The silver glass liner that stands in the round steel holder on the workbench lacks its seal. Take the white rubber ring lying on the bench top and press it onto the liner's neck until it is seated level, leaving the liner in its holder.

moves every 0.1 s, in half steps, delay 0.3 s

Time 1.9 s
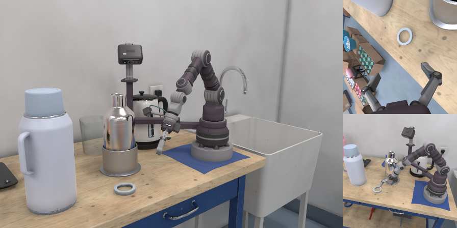C513 R489580477467584456488542590092e526509528

R434550495528446539500
R450544494524454533500
R464536494519464525500
R476528493515474519500
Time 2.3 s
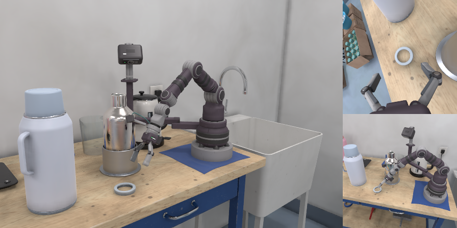C513 R474589478461581457447519583092e519518523

R486520495509484512500
R494510496504492506500
hold
hold
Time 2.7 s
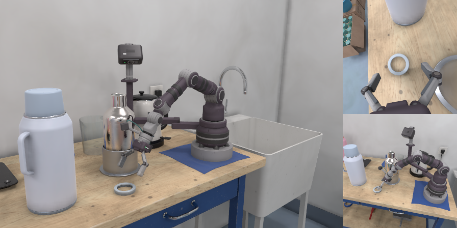C513 R468595477459580457430502572092e515526520

R500502498
R497510488
R495520476
R493534472
R495542474
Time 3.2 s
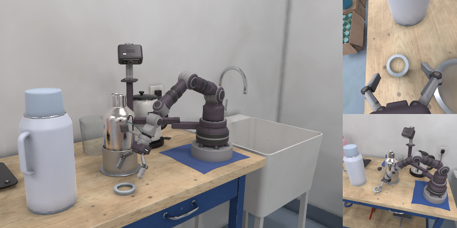C513 R467596476458580457428500570092e515527519

R497542484
R498534490500500500460
R498522496500500500460
R500512498500500500460
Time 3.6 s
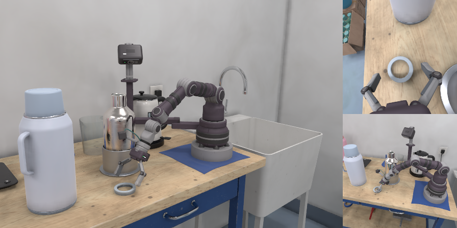C513 R466601472458580457429500570092e514533518

R500506500
R500502500500500500463
hold
hold
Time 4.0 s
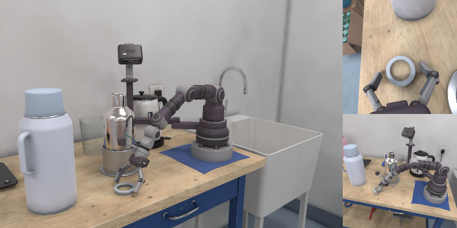C513 R466605471458580457429500570084e513538517

hold
hold
hold
R500480502500504500500
